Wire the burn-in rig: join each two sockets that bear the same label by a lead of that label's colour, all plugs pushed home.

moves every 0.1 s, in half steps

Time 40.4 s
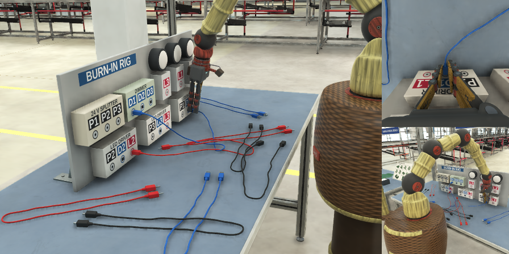C520 R500624654482598507463500407016e566478604

R502492500
hold
hold
hold
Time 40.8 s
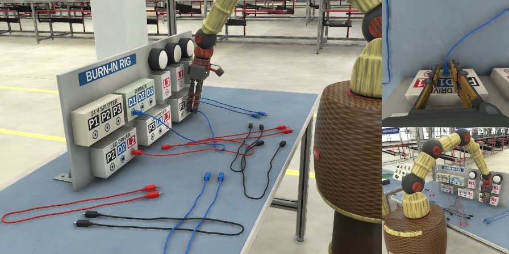C520 R500624654482598507463500407030e567477604

R503496497
hold
hold
hold
hold
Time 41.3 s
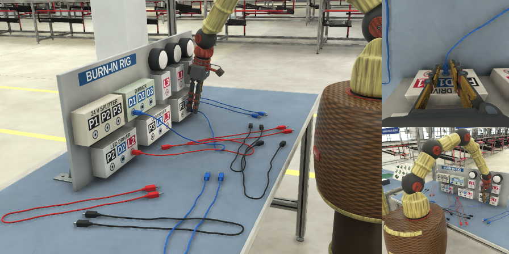C520 R500624654482598507463500407030e567477604

R505492497500502502500
R512482494500508502500
R522470493500518502500
R532464493500536500500
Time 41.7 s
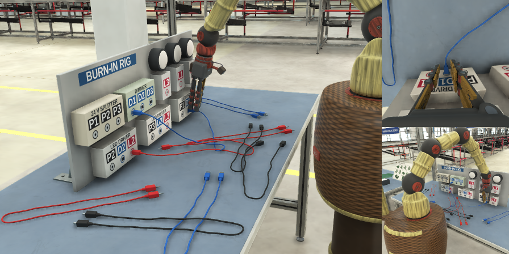C520 R503621654481598509455499411030e568474602

R543468493500552500500
R546474494500564500500
R548480495498570500500
R546486496498572502500
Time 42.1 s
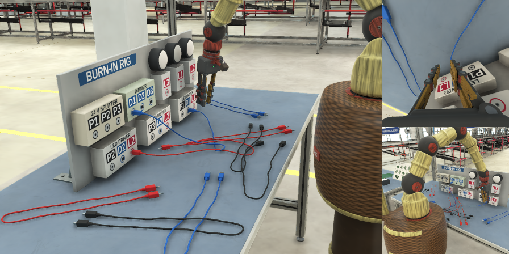C520 R512616653487598515420499440030e572468599

R546490498500572502500
R548490498500574500500
R546490498498574500500
R546492496498574500500
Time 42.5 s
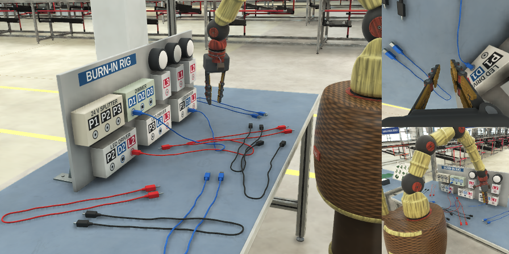C520 R520615653494598519402498481030e575465597

R546496496500574500500
R546496496500574500500
R544494498500572502500
R546494498498572502500
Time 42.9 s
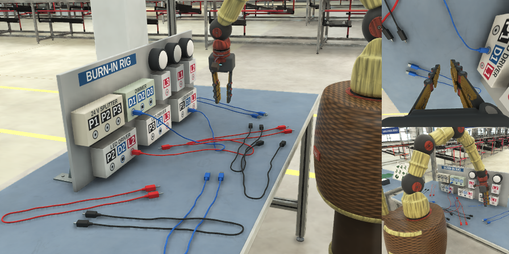C520 R530615652505598519407498537030e577465596

R546494498498574500500
R546494498498574500500
R546496496500572500500
R546496496500572500500
